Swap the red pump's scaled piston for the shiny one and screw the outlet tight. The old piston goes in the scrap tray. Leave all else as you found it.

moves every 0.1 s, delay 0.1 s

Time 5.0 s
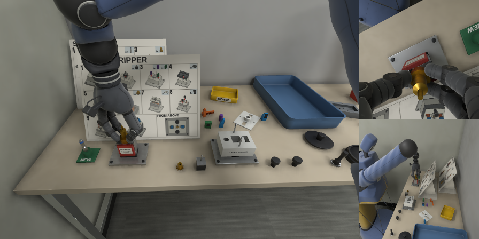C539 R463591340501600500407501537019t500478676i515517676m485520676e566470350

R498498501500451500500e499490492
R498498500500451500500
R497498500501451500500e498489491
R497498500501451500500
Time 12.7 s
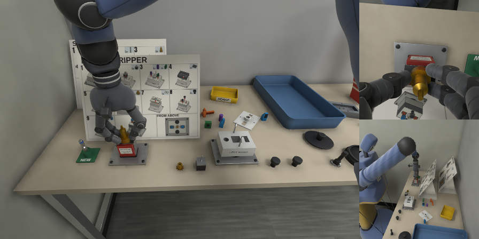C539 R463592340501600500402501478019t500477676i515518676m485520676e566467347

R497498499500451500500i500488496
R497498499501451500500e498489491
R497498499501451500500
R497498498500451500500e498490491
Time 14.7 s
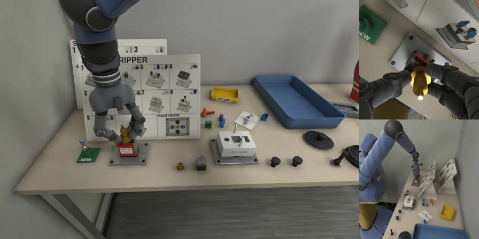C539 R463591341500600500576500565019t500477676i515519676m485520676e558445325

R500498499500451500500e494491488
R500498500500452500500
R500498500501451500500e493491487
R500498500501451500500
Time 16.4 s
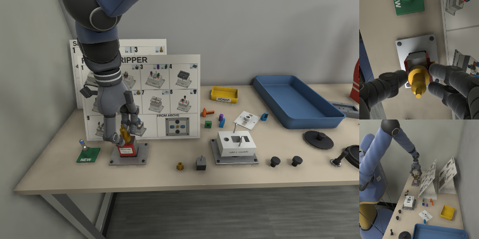C539 R463591341499600500536501593035t500470676i515527677m485527677e556443322

R499500498500548500500m500502500
R500499499500548500500t500501500i500502500e507510513
R500499499500547500500m500501500
R499499499500546500500i500501500e505510512
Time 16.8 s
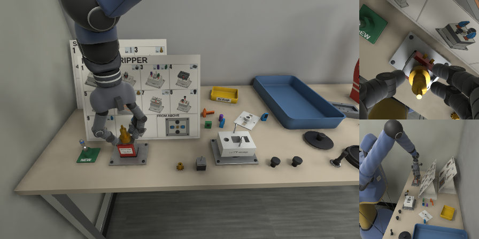C539 R463591341499600500586501552039t500468676i515529678m485529678e559446326

R499499499499546500500
R499499498499546500500e504510512
R499500499500546500500
R498500499500546499500
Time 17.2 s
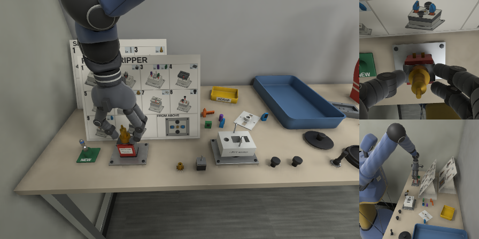C539 R463591341499600500598501482039t500469676i515530678m485530678e561450331

R499500499500547499500e502511511
R499499499500547500500
R499499498500546500500e504510510
R499499499500546500500
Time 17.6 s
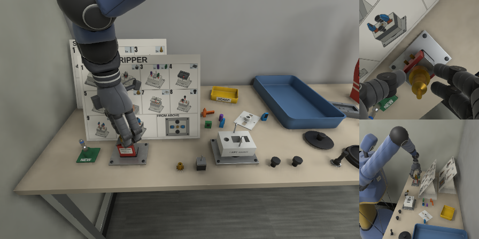C539 R463591341500600500555501417039t500469676i515530678m485530678e563455337

R499499499500547500500e502510510
R499499499499547500500
R499499499499546500500e502510510
R500500499500546499500
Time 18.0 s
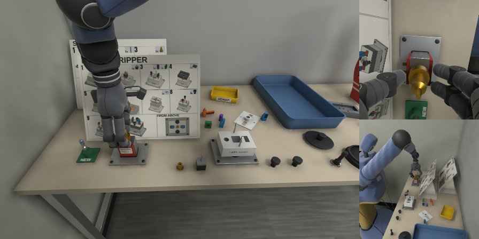C539 R463591341500600500495500400039t500469676i515530678m485530678e565459340

R499499498500546499500
R499499499500546500500e503511510
R499499499500546500500
R499499498500546500500e502511509
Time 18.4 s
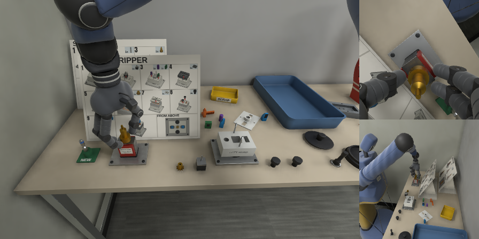C539 R463591341500600500431500428039t500469676i515530678m485530678e565463344

R499500499500546500500
R499499499499547500500e503512509
R500499499499546500500
R499499499500532500500
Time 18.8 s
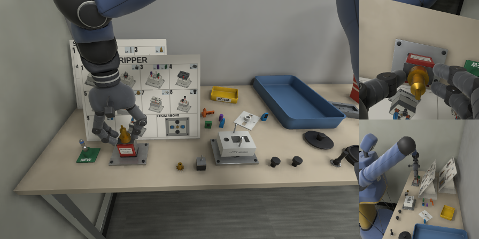C539 R463591341500600500400500500039t500469676i515530678m485530678e567469349

R499500499500513500500
hold
hold
Rt500501500i500499500m500499500
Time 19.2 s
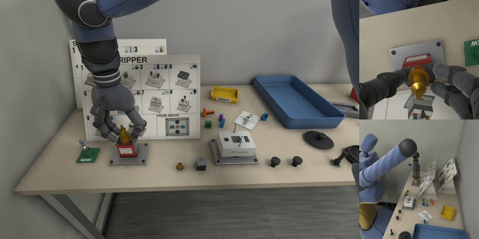C539 R463591341500600499402500520039t500469676i515530678m485530678e567470350

Rt500510500i500490500m500491500
R499499499500499500500t500511500i500489500m500489500
R499499499500498500500t500511500i500488500m500489500
Rt500503498i500500499m500500499
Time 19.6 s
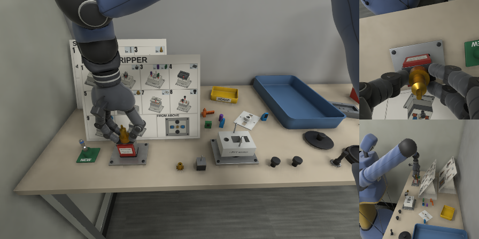C539 R463591341500600499402500519023t500475677i515520678m485521678e567470350

R498499499501498500500t500511495i500496497m500496497
R498499499501494500500t500520490i500490494m500489494e498496497
R498499499500488500500t500522491i500488495m500487495
R498498499500473500500t500523490i500487495m500485495
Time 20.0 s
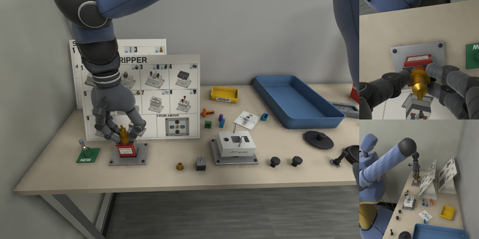C539 R463591340500600500401500512021t500476676i515519676m485520676e566469349

R498498500500458500500i500488496e498492493
R497498499501452500500t500522491
R497497499501451500500e498489491
R497498499500451500500i500489497
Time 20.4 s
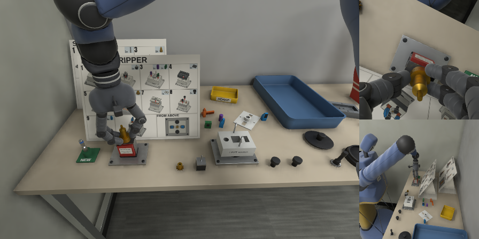C539 R463591341501600500412501452020t500477676i515518676m485520676e565466346

R498498499500451500500e498490492
R497497499500451500500
R497498498501451500500e498490491
R497498498501450501500
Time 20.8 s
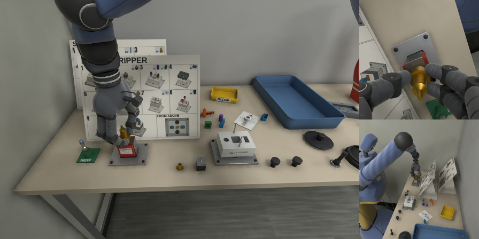C539 R463591341501600500467500406020t500477676i515518676m485520676e564461342

R498497498500451500500e498490490
R498498498500451500500
R498498497501451500500e497489490
R498498497501451500500
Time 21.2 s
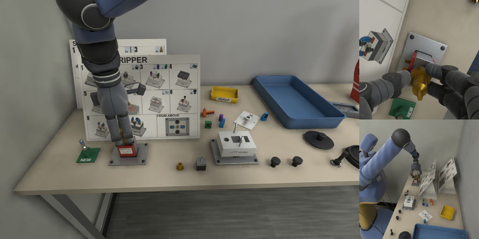C539 R463591341500600501549500413020t500477676i515518676m485520677e563455336

R498498497500451500500e498490490
R499498497500451500500
R499498497500450500500e498491489
R499498497500450500500
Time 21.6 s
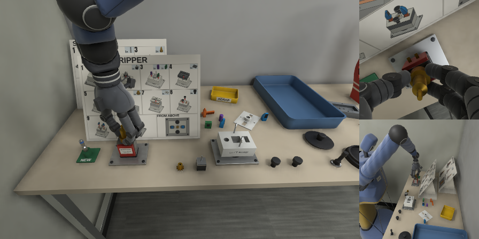C539 R463591341500600501592500460020t500477676i515518676m485520677e561452333

R500498498500451501500e498491490
R500498498500451501500
R500498498500451500500
R500498498500452500500e495491488
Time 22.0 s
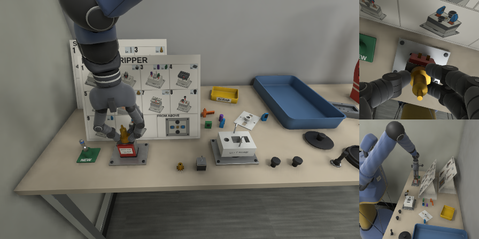C539 R463591341500600500594500534020t500477676i515518677m485520677e560447328

R500498498500452500500
R500498498501451500500
R500498499500451500500e495491488
R501498500500451500500
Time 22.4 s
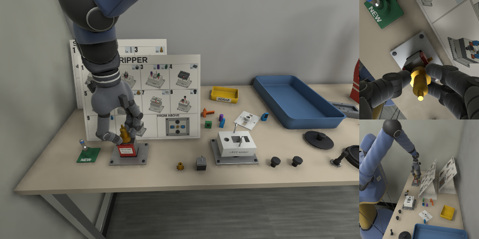C539 R463591340500600500539500592019t500477676i515518677m485520677e555442321

R500498500500451500500e493492488
R500498500500451500500
R500498500500466500500
R500498501500486500500
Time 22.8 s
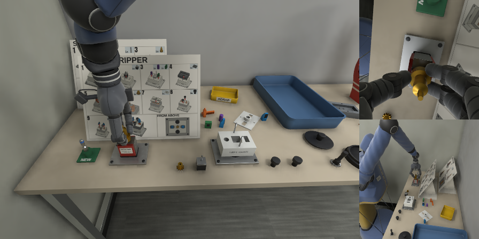C539 R463591340500600499478501597019t500477676i515518677m485520677e553439317

hold
hold
R499498500500501500500t500514494i500492497m500490496
Rt500503499i500498499m500497499
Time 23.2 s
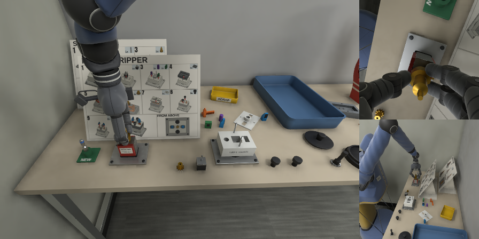C539 R463591340500600499472501596020t500477676i515518677m485520677e553439316

R500498500500503500500t500499500i500501500m500501500
R500498500500509500500t500498500i500503500m500502500e501501501
R500498500500524500500t500497500i500504500m500504500
R499498499500539500500t500496500i500507500m500506500
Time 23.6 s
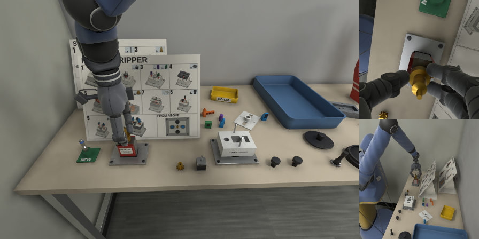C539 R463591341500600499490501600026t500474676i515521677m485522677e554439317

R499499499500546500500t500494500i500508501m500507501e507509515
R499500499500547500500t500496500
R499499499500546500500i500504501e506509513
R499499499500546500500m500502500
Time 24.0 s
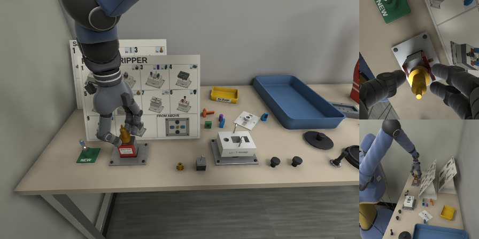C539 R463591341499600500551501586037t500469676i515528678m485528678e556443322

R499499499500547500500
R499500498499547500500i500501500m500501500e505511513
R499500499499546500500
R499499499500547499500
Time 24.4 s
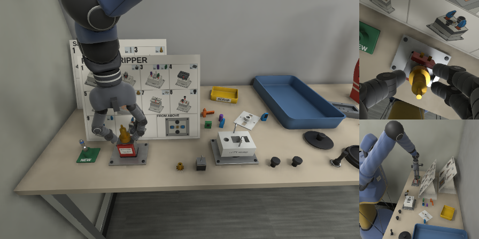C539 R463591341499600500595501531039t500468676i515530678m485530678e559447327

R499499499500546499500e503509511
R499499499500546500500
R499499498500546500500e504510511
R499500499500546500500
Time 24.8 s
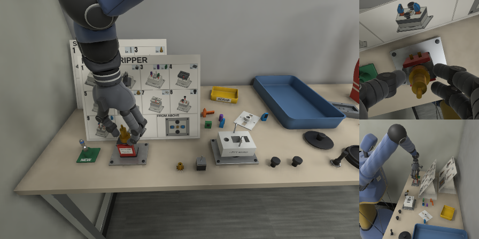C539 R463591341499600500592501460039t500468676i515530678m485530678e562451332

R498499499500546500500e503510511
R499499499500547500500
R499499499500547500500e503510510
R499499499499547499500
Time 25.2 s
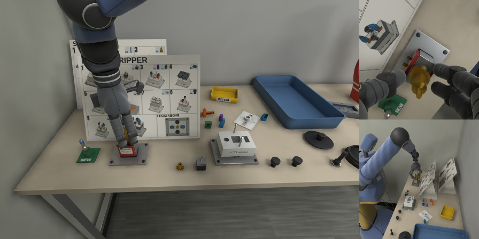C539 R463591341499600501543501410039t500468676i515530678m485530678e563455337

R499499499499547499500e502511511
R499499499500547500500
R500500498500547500500e503511510
R499500498500546500500
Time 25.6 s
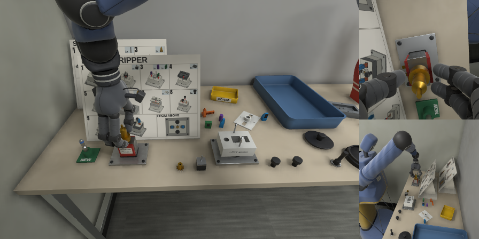C539 R463591340500600500463500407039t500468676i515530678m485530678e565461342

R499499499500546500500e502510509
R499499499500546500500
R499499499499547500500
R499499499499547500500e502511509
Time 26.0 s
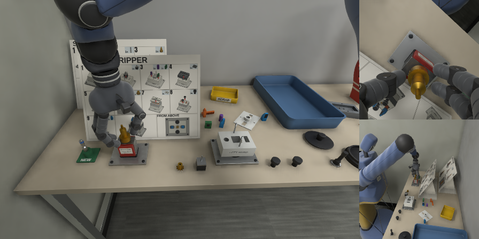C539 R463591341500600500416500446039t500468676i515530678m485530678e566464345

R499499499500546499500
R499499498500546499500
R499500499500538500500e503510508
R500500499500519500500
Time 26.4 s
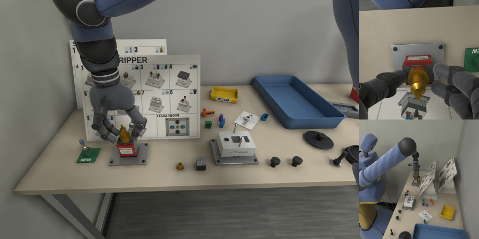C539 R463591341501600500401501514039t500468676i515530678m485530678e566469349

hold
hold
hold
R499499500500499500500t500507500i500493500m500493500
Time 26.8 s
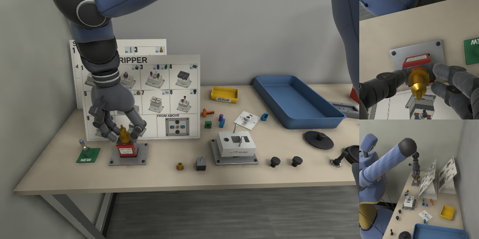C539 R463591340501600500403501523039t500468676i515530678m485530678e566470349

Rt500511500i500488500m500489500
R499499499500499500500t500511500i500488500m500489500
Rt500500499i500500499m500501500
R498499499500499500500t500507496i500499498m500499498
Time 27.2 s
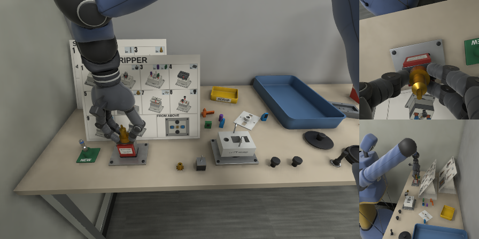C539 R463591341500600500402501522023t500475677i515520678m485521678e567470349

R498499499500498500500t500516493i500492496m500492496
R499499499500494500500t500522491i500487495m500486495
R498498499500488500500
R498498499501474500500t500522491i500487495m500486495e499494495
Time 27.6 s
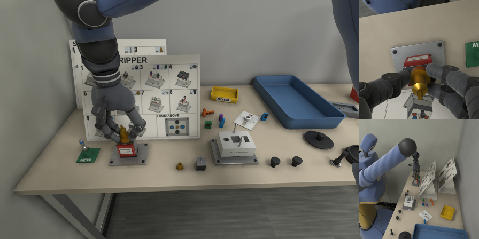C539 R463591341501600499401501515021t500476675i515519676m485520676e567470349

R498498499501460500500
R498498499500454500500i500487496e499491492
R498498499500452500500i500488496
R498498499501452500500e498490492
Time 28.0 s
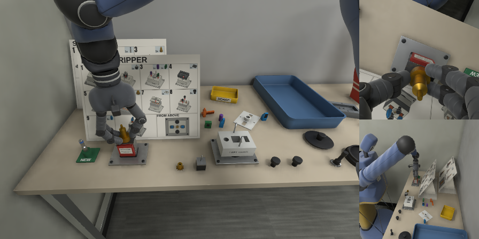C539 R463591341501600500414501449020t500476675i515518676m485520676e566465346

R497498499500453500500
R497498499500454500500e498490492
R497498498500453500500
R498498498501453500500e498490491
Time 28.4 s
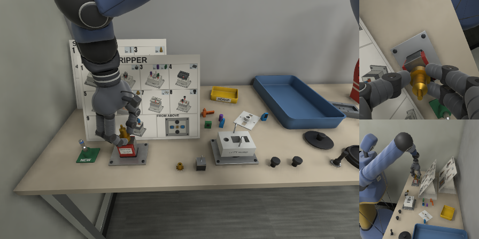C539 R463591341501600500459500409020t500476675i515518676m485519676e565462343

R498498498501452501500
R498498498500452500500e499490491
R498498498500453500500
R498498497501453500500e498490490
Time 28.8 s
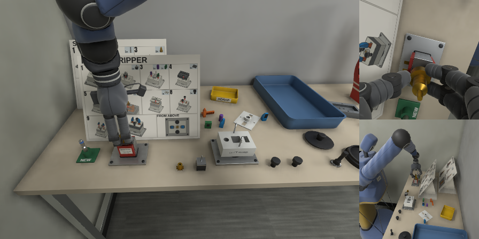C539 R463591341500600500530500405020t500477675i515518676m485519676e563457338

R499498497500452500500
R498498497500451500500e497490490
R499498498500451501500
R499498497501450501500e498490489
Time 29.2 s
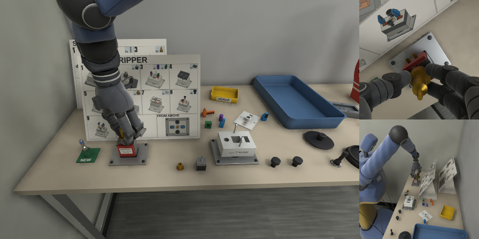C539 R463591341500600500586500449020t500477675i515518676m485519676e562453334

R499498497501451500500
R499498498500451500500e495491489
R500498498500450500500
R500498498500451500500
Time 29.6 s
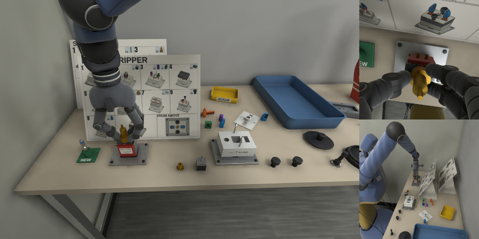C539 R463591341500600500598500522020t500477675i515518676m485520676e560448328

R500498498500451500500e495492489
R500498499500451500500
R500498499501451500500e494491488
R500498499500451500500
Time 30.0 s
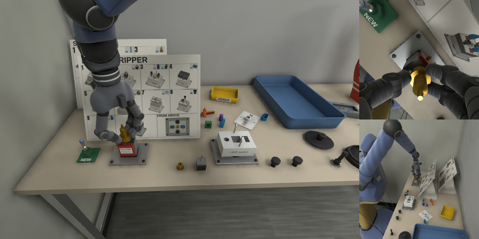C539 R463591341500600500548500587020t500477675i515518676m485520676e556443322

R500498500500451500500e493491487
R500498500500451500500
R500498500500455500500
R500498500500474500500
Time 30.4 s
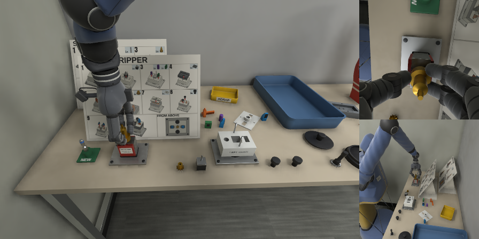C539 R463591341500600499486501599019t500477675i515518676m485520676e553440317

hold
R499498500500499500500
hold
Rt500515495i500491497m500490497
Rt500504499i500497499m500497499
R500498500500502500500t500499500i500501500m500501500
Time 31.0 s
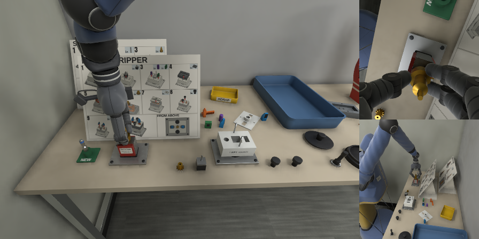C539 R463591340500600499471501596020t500477675i515518676m485520676e553439316

R500498500500504500500t500498500i500502500m500502500
R499499500500510500500t500498499i500503500m500503500e501501502
R499499499500526500500t500497499i500505500m500505500
R499499499500540500500t500495500i500509501m500506501
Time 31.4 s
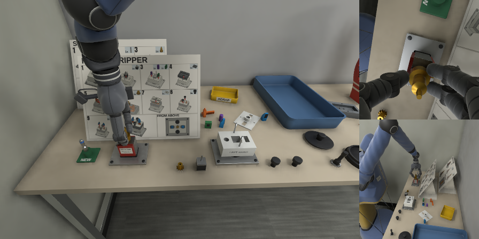C539 R463591341500600499485501599026t500473676i515521677m485523677e554440317

R500499499500546500500m500506501e508509514
R499499499500547500500t500497501
R499499499500547500500e506509513
R499500498500547500500
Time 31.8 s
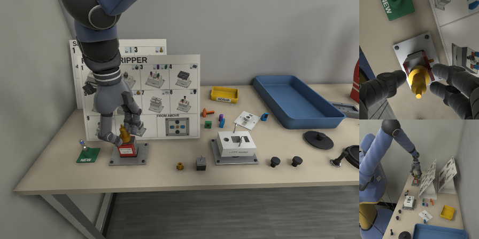C539 R463590341499600500544501590037t500469676i515529677m485528678e557443322

R499499498500547500500m500501500
R499499499500547500500e505511513
R499500499500547500500
R499499499499548500500e504510512
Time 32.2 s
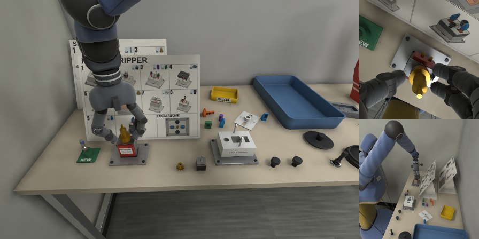C539 R463590341499600500596501529039t500468676i515529678m485530678e561448329

R499499499499547500500
R499499499500547499500
R499500499500547499500e502511511
R499500499500547500500
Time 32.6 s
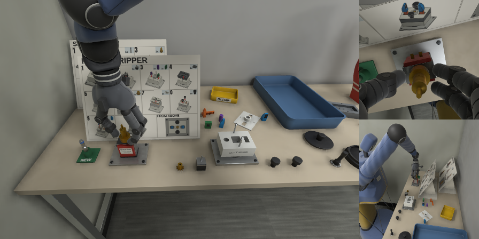C539 R463591341500600500590500457039t500468676i515529678m485530678e562452333

R499499498500547500500e504510511
R500499499500547500500
R499499499500547500500e502510510
R499499499499547500500
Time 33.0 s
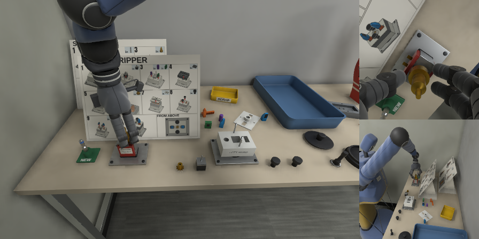C539 R463590341499600501539501408039t500468676i515529678m485530678e564456338

R499499499499547499500e501511511
R499499499500546499500
R498500498500546500500e501511510
R499500499500547500500
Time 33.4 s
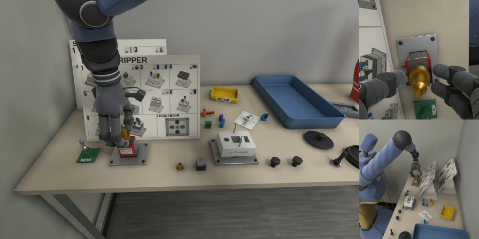C539 R463590341500600500477500403039t500468676i515529678m485530678e565460341

R500499499500547500500e503511510
R499499499500547500500
R499499499500548500500e502511509
R499499499499547500500
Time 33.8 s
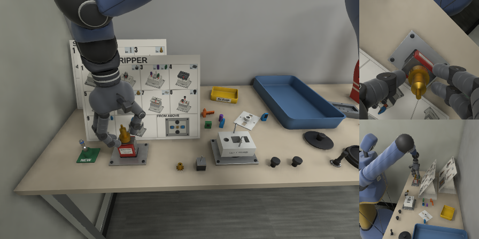C539 R463591341500600500418500443039t500468676i515529678m485530678e566465345

R499499498499547500500e503512509
R500500499500547499500
R499499498500536500500
R499499499500517500500
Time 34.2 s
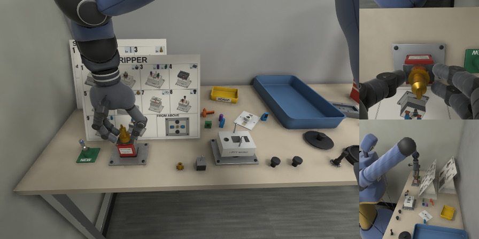C539 R463590341500600500401501512039t500468676i515529678m485530678e567469349

hold
hold
R499499498500499500500t500503500i500497500m500497500
Rt500504500i500496500m500496500
